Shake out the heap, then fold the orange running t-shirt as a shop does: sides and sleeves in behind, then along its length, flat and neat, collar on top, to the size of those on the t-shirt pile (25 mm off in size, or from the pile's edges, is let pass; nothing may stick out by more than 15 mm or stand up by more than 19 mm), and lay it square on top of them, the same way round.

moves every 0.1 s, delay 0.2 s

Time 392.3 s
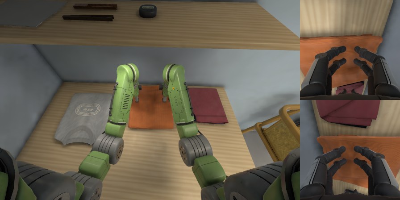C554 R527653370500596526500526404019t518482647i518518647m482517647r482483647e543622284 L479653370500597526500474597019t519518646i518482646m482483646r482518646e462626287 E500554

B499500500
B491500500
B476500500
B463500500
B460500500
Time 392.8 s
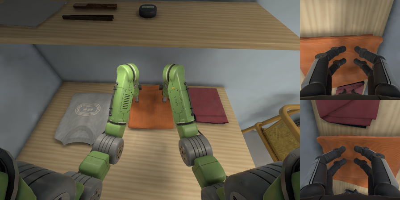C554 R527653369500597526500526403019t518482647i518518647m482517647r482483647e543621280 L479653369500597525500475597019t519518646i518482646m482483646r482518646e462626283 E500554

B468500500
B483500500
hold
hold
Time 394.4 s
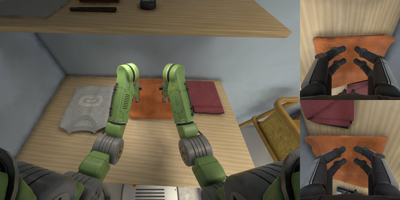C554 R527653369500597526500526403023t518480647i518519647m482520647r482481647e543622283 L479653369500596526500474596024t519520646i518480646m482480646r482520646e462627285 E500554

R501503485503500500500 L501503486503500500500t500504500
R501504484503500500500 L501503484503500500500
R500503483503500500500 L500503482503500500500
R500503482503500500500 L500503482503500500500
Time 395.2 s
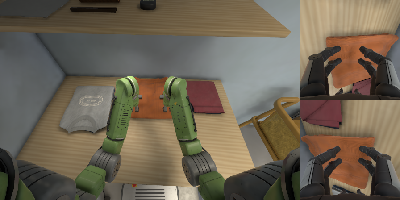C554 R527655358500594535500535406046t518469647i518531647m482531647r482469647e546629267 L479655358500594535500465594046t519531647i518469646m482469646r482531646e459634270 E500554

R500504482503500500500 L501504483503500500500
R500503483503500500500 L501503483503500500500
R501503485503500500500 L500502484503500500500
R501502486 L500502486502500500500
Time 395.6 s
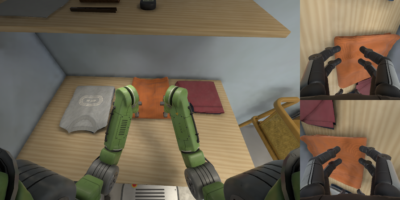C554 R527657351500592539500539408046t518469647i518531647m482531647r482469647e548632258 L479657351500592539500461592046t519531647i518469646m482469646r482531646e457637262 E500554

R500502489502500500500 L500502489502500500500
R500501493 L501501493
R500501496 L500501496
hold
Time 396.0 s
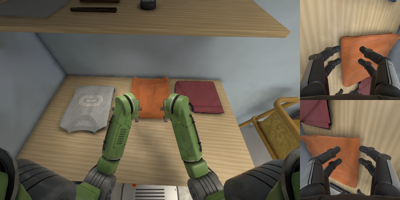C554 R527658346500591542500542409046t518469647i518531647m482531647r482469647e550633253 L479658346500591542500458591046t519531647i518469646m482469646r482531646e455638256 E500554

L500500499
hold
hold
R500500499501500500500 L500500499501500500500
R500502499 L500502499
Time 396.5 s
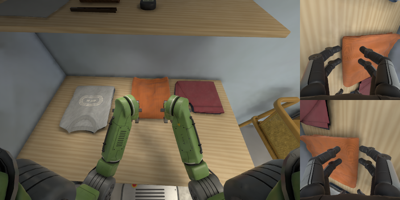C554 R527658346500591542500542409046t518469647i518531647m482531647r482469647e550633253 L480658345500591542500458591046t519531647i518469646m482469646r482531646e455638256 E500554

R499504499502500500500 L500504499502500500500
R499505499503500500500 L500506499503500500500
R499507498504499500500 L500507498504500500500
R499508498504499500500 L500508498504500500500
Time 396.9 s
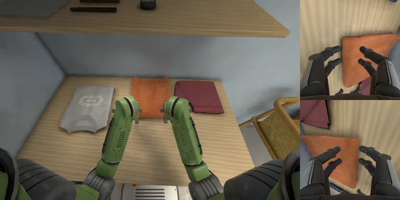C554 R527659346500590544500544410046t518469647i518531647m482531647r482469647e551634251 L480659345500590544500456590046t519531647i518469646m482469646r482531646e455639254 E500554

R499509498504500500500 L500508499504500500500
R499508499504500500500 L499508499505499500500
R499508499504500500500 L500508499505500500500
R500508499504500500500 L500508499504500500500
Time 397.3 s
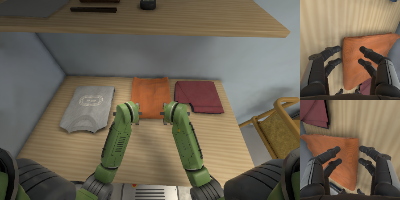C554 R527663346500587549500549413046t518469647i518531647m482531647r482469647e552636247 L480663346500587549500451587046t519531647i518469646m482469646r482531646e453641250 E500554

R500509499503500500500 L500509499
R500509499 L500510498
R500509500 L500509499
R500508501 L500508500
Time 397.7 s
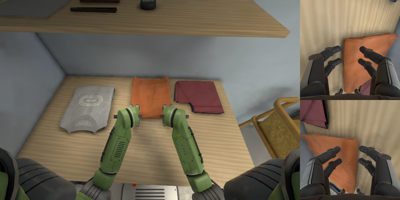C554 R527667346500585553500553415046t518469647i518531647m482531647r482469647e553637244 L480667346500585553499447585046t519531647i518469646m482469646r482531646e452642246 E500554

R500506501 L500506501
R500503501 L500503502
R500501503 L500501504
R500500505 L500500506
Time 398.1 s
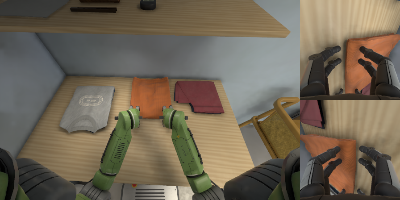C554 R527670346500585553500553415046t518469647i518531647m482531647r482469647e553638244 L480670346500585553499447585046t519531647i518469646m482469646r482531646e451642246 E500554

R500500506 L500500505
R500500505 L500499504
hold
hold
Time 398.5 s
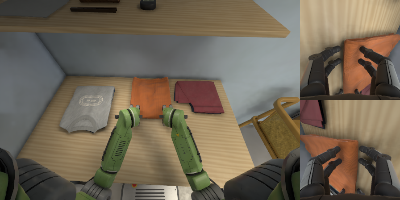C554 R527670349500585553500553415046t518469647i518531647m482531647r482469647e552638246 L480670348500585553499447585046t519531647i518469646m482469646r482531646e452642248 E500554

hold
hold
R500499499
hold
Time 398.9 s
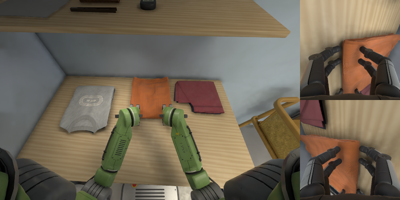C554 R527670349500585553500553415046t518469647i518531647m482531647r482469647e552638246 L480670349500585553499447585046t519531647i518469646m482469646r482531646e452642248 E500554

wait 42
R500499500t500501500i500499500m500499500r500501500 L500500500t500497500i500503500m500504500r500497500
R500500501t500508498i500489497m500489497r500511497 L500500501t500492499i500512498m500512498r500488498
R500500501t500503500i500497500m500497500r500503500 L500500502t500498500i500502500m500502500r500498500
R500500501t500507498i500491498m500491498r500509498 L500500502t500495499i500506499m500506499r500494499
R500500501t500513496i500483495m500483495r500517495 L499500502t500490498i500512497m500512497r500488497
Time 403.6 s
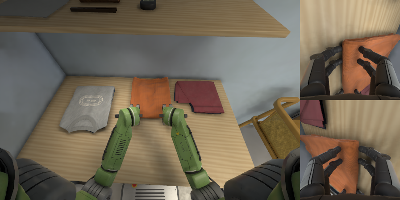C554 R527670349500585553500553415035t518474646i518525645m482525646r482475645e552638246 L480670349500585553499447585034t519526646i518476646m482476646r482524646e453642249 E500554

R500500501m500482494r500518494 L499500502t500490498
R499500501t500507499i500490498m500490498r500510498 L500499502t500495499i500507499m500507499r500493499
R499499501t500501501i500499501m500499501r500501501 L500499502t500498501
Rt500499502i500503503m500502503r500498502 Lt500500501i500499502m500499502r500501502
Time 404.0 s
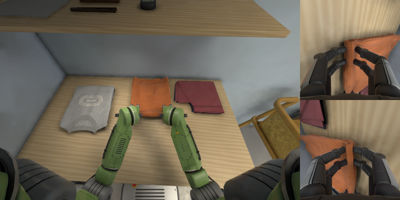C554 R527671350500585553500553415011t518485643i518511642m482512642r482488642e552638247 L480670351500585553499447585016t519517644i518485643m482485644r482515644e453642250 E500554

Ri500503503m500503502r500498502 Li500498501m500499501r500501501
Rt500499501i500503502r500498502 Li500499501r500501501
Ri500502501m500502501 Li500499501
Rt500500501r500499501 Li500499501m500499501r500501501
Rt500500501i500502501r500499501 Lt500501501
Rm500501501
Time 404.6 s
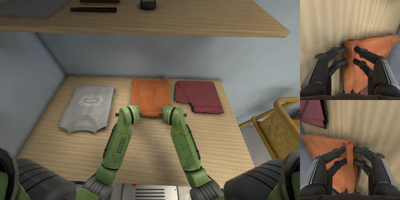C554 R527670350500585553500553415018t518483646i518517646m482517646r482483646e552638247 L479670351500585553499447585019t519518646i518483646m482482646r482517646e453642250 E500554

hold
Lt500499500
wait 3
R500501500 L500501499
R500502500 L500502499
R500503499 L500503499
R500503499 L500503499
hold
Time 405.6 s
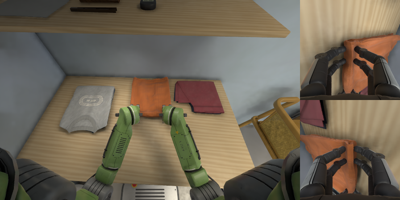C554 R527671351500585553500553415018t518483646i518517646m482517646r482483646e552638247 L479671351500585553499447585019t519517646i518483646m482482646r482517646e453643250 E500554

R500500499
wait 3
Rt500503499i500496499m500495499r500504499 Lt500497499i500504499m500505499r500496499
Rt500514495i500480492m500480492r500520492 Lt500486495i500520492m500520492r500480492
Rt500526487i500464480m500465480r500535479 Lt500474487i500536480m500536480r500464480
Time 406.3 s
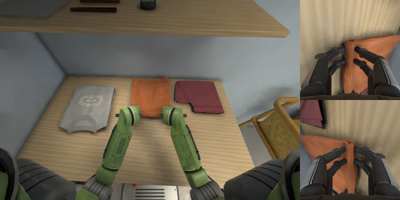C554 R527672351500585553500553415018t518483646i518517646m482517646r482483646e552638247 L479672351500585553499447585019t519517646i518483646m482482646r482517646e453643250 E500554

Rt500532480i500458469m500458469r500542468 Lt500468481i500542470m500543469r500457469
Rr500542469 Li500540471
Rt500530481i500462472m500461471r500541470 Lr500461471
Lm500540471
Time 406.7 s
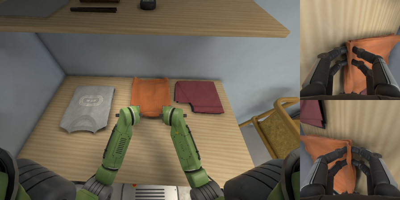C554 R527672351500585553500553415003t518489644i518508643m482509643r482490644e552638247 L479672351500585553499447585003t519510644i518490644m482491644r482509643e453643250 E500554

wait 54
R500498499 L500498499
R500495499 L500496499
R500492499 L500492498
R500489499499500500500 L500489498499500500500
R500487498 L500487497
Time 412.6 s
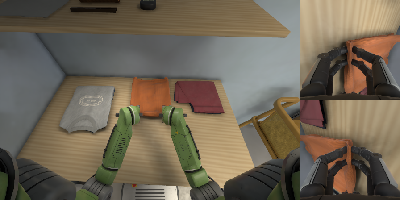C554 R527670350500585553500553415003t518489644i518508643m482509643r482490644e552638247 L480670351500585553499447585003t519510644i518490644m482491644r482509643e453642250 E500554

R500485498499501500500 L500485497m500540470
R500485497 L500485496499501500500
R500484497499500500500 L500484497
R500485497498500500500 L500485496499500500500
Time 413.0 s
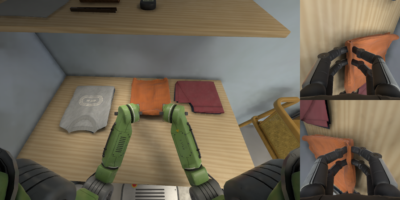C554 R527665350500586552500552414003t518489644i518508643m482509643r482490644e551637249 L480665349500586551500449586003t519510644i518490644m482491644r482509643e454641251 E500554

R500485497 L500485496499500501500
R500485496499500500500 L500485496498500501500
R500485495499500500500 L500485496
R500486495499500500500 L500486496499500500500
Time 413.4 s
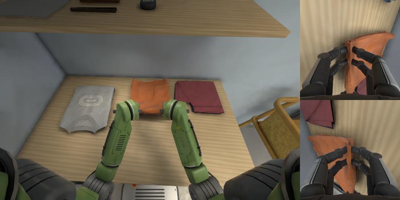C554 R527659349500587550500550413003t518489644i518508643m482509643r482490644e550635251 L480658348500587550500450587003t519510644i518490644m482491644r482509643e455640254 E500554

R500489495499500500500 L500488496
R500492496 L499491497499500500500
R500494498499500500500 L500494497
R500496499
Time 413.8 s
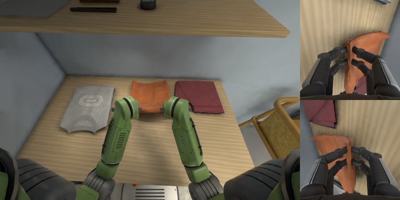C554 R527654347500587549500549413003t518489644i518508643m482509643r482490644e550634252 L480654347500587549500451587003t519510644i518490644m482491644r482509643e455638255 E500554

hold
L500499499
hold
hold
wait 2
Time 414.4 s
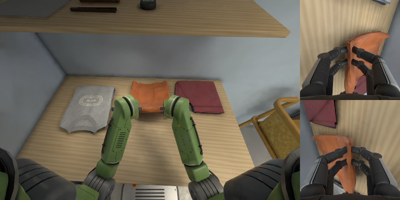C554 R527653347500588548500548412003t518489644i518508643m482509643r482490644e550633252 L480653347500588548500452588003t519510644i518490644m482491644r482509643e455638255 E500554

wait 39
R500497497 L500497498
R500494496 L500494496
R500491494 L499491494499500500500
R500489492499500500500 L499488493
R500487491498500500500 L499486491499500500500
R500484491498500500500 L500485490499500500500
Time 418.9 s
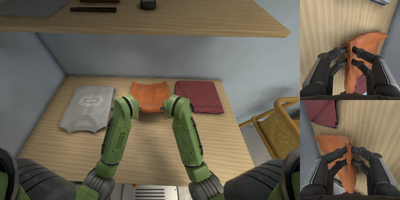C554 R527650345500588548500548412003t518489644i518508643m482509643r482490644e550632251 L479650345500588548500452588003t519510644i518490644m482491644r482509643e455637256 E500554

R500484489498500500500 L500484489498500500500
R499484489498500500500 L500484489
R499484489 L500484489498500500500
R500484489498500500500 L499484489
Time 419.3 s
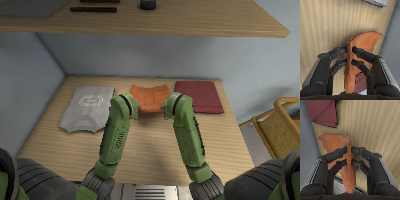C554 R527644341500589546500546411003t518489644i518508643m482509643r482490644e550629252 L479644341500589546499454589003t519510644i518490644m482491644r482509643e455634255 E500554

R500485488 L499485489498500500500i500540470
R499485488498501500500 L499485488
R499486489 L500486489
R500488491499500500500 L500488490499500500500
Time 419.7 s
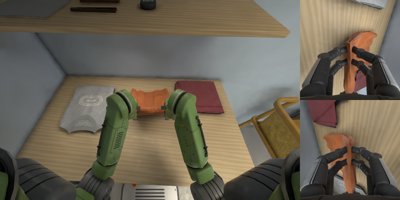C554 R526638337500590544500544410003t518489644i518509643m482509643r482490644e550625251 L479638337500590544499456590003t519510644i518490644m482491644r482509643e455630255 E500554

R500492492 L500491493
R500494494499500500500e501499498 L500494495499501501500e498490496
L499497497
R500498499
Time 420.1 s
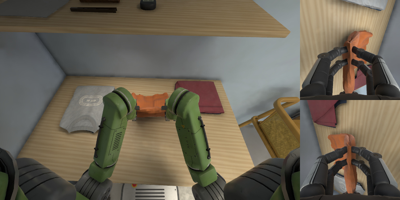C554 R526634333500590543500543410003t518490644i518509643m482509643r482490644e551623250 L479633333500590543499457590003t519510644i518490644m482491644r482509643e455627254 E500554

L500500499
hold
hold
hold
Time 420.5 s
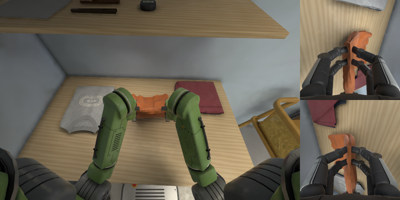C554 R526634333500591542500542409003t518490644i518509643m482509643r482490644e550624251 L479634333500591542500458591003t519510644i518490644m482491644r482509643e455627253 E500554

hold
R500498499e501495498 L500498499
R500493499e501490498 L500493499
R500487499e500486499 L500487499
R500481499e500482500 L500481499
R500476499e500476500 L499476499e500477501
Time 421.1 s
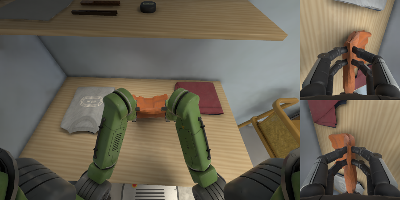C554 R526634333500591542500542409003t518490644i518509643m482509643r482490644e551624250 L479634333500591542500458591003t519509644i518490644m482491644r482509643e455627253 E500554

R500471499e500472500 L499471499e500472500
R500468499e499470501 L500468499e500470501
R500469499e499471502 L500469498e501471501
R500474499e500475501 L500473499e500475501
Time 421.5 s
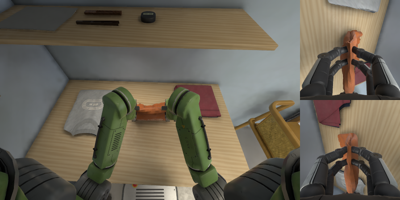C554 R526632333500591542500542409003t518490644i518509643m482509643r482490644e551622250 L479632333500591542500458591003t519509644i518490644m482491644r482509643e455625253 E500554

R500476499e500477500 L500475499e500476501
R500477499e500477500 L500477499e500477500
R500478499e500478500 L500478499e500478499
R500478499e500478500 L500478499e500478500
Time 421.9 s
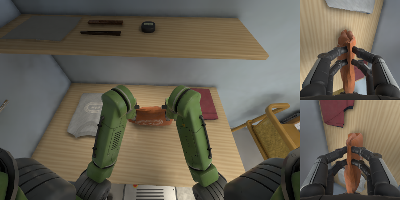C554 R526631333500591542500542409003t518490644i518509643m482509643r482490644e550621251 L479631333500591542500458591003t519509644i518490644m482491644r482509643e455625253 E500554

R500477499e500478500 L500477499e500477500
R500476498e500477500 L500477499e500477500
R500477498e500477500 L500477499e500477500
R500478499e500478500 L500478499e500478500
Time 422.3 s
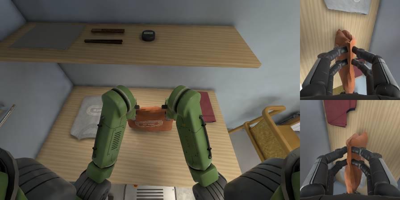C554 R526631333500591542500542409003t518490644i518509643m482509643r482490644e550621251 L479631333500591542500458591003t519509644i518490644m482491644r482509643e455625253 E500554

R500482499e500480499 L500481499e500481499
R500487499e501485498 L500487499e499486498
R500493499e500492499 Le499492499
hold
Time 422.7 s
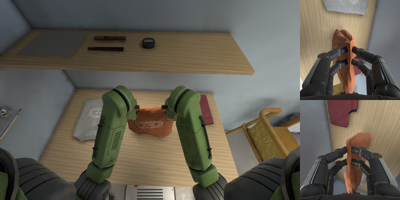C554 R526632333500591542500542409003t518490644i518509643m482509643r482490644e551622250 L479632333500591542500458591003t519509644i518490644m482491644r482509643e455625253 E500554

R500499499
hold
hold
hold
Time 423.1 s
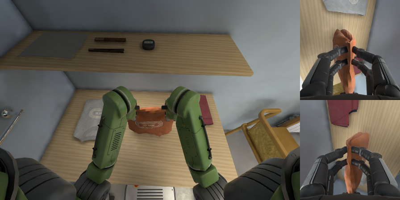C554 R526633333500591542500542409003t518490644i518509643m482509643r482490644e551622250 L479632333500591542500458591003t519509644i518490644m482491644r482509643e454625253 E500554

hold
hold
hold
hold
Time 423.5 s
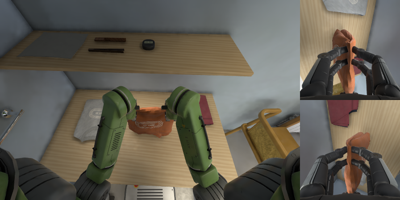C554 R526632333500591542500542409003t518490644i518509643m482509643r482490644e551622250 L479632333500591542500458591003t519509644i518490644m482491644r482509643e454625253 E500554

hold
hold
hold
hold
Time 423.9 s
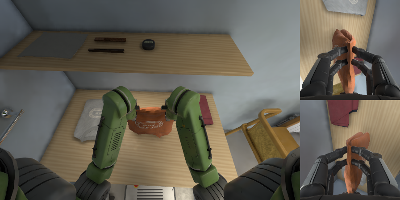C554 R526632333500591542500542409003t518490644i518509643m482509643r482490644e551622250 L479632333500591542500458591003t519509644i518490644m482491644r482509643e454625253 E500554

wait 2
R500498497 L499498496
R499497494 L499497493
R499496490 L499496490
R499495487 L498494487e495494490
R498494484 L497493484e493493487
R497494482e503497493 L497494482e493493486
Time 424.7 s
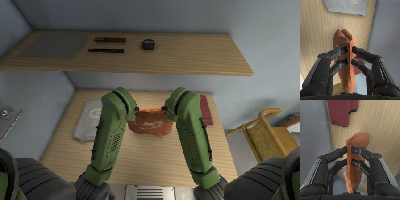C554 R526632330500591542500542409003t518490644i518509643m482509643r482490644e552621247 L479631330500591542500458591003t519509644i518490644m482491644r482509643e453624250 E500554

R498494481e506498490 L498495482499499500500e496498492
R498494482 L498494483
R498494485 L498493485500500499500
R498495487 L498495486
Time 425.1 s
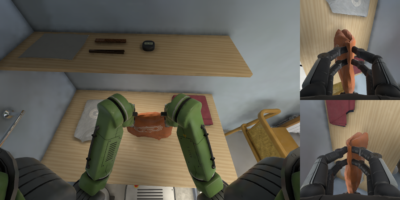C554 R525630324500590543500543410003t518490644i518509643m482509643r482490644e555621243 L478630324500591542499458591003t519509644i518490644m482491644r482509643e451624246 E500554

R499496490 L498496489
R499498492 L499497492
hold
hold
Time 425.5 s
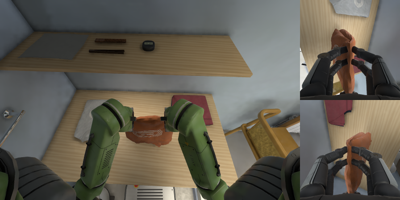C554 R524629319500591542500542409003t518490644i518509643m482509643r482490644e556620241 L477628318501591542499458591003t519509644i518490644m482491644r482509643e449623242 E500554

R500499500
hold
hold
hold
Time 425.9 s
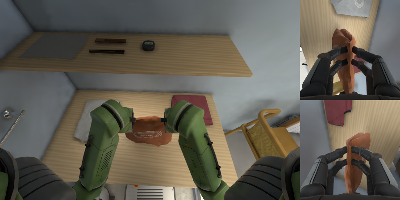C554 R524628318500591542500542409003t518490644i518509643m482509643r482490644e556619241 L477628318500591542499458591003t519509644i518490644m482491644r482509643e449623242 E500554

B500501502
B501506512
B503514529
B505522546
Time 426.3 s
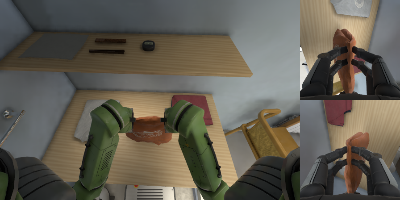C554 R524628318500591542500542409003t518490644i518509643m482509643r482490644e555619241 L477628318500591542499458591003t519509644i518490644m482491644r482509643e448623241 E500554

R494500501500500499500 B506528558
Lt500472482 B506531562
B506529558
B505523547
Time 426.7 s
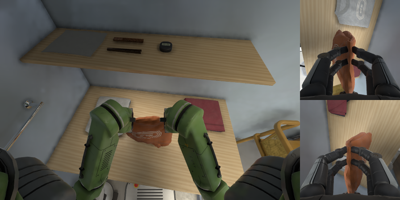C554 R523629318500591542500542409003t518490644i518509643m482509643r482490644e553619243 L476628318500591542499458591003t519509644i518490644m482491644r482509643e445623241 E500554

B503514530
hold
hold
hold
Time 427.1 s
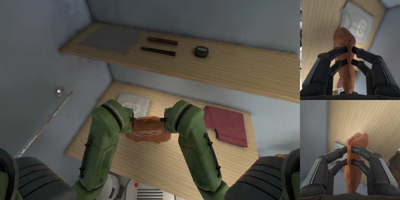C554 R525628318501591542500542409003t519490644i518509643m482509643r482490644e560619240 L478628317501591542499458591003t518509644i518490644m482491644r482509643e451623241 E500554

hold
hold
hold
hold
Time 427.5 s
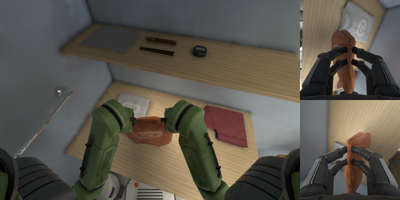C554 R523629318500591542500542409003t519490644i518509643m482509643r482490644e555619241 L476628318500591542500458591003t518509644i518490644m482491644r482509643e447623242 E500554

hold
hold
hold
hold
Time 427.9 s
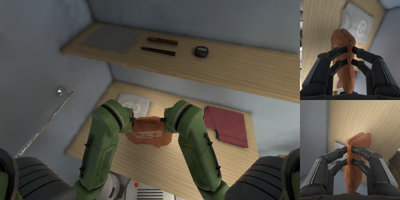C554 R524628318500591542500542409003t519490644i518509643m482509643r482490644e557619241 L477628318501591542499458591003t518509644i518490644m482491644r482509643e449623242 E500554

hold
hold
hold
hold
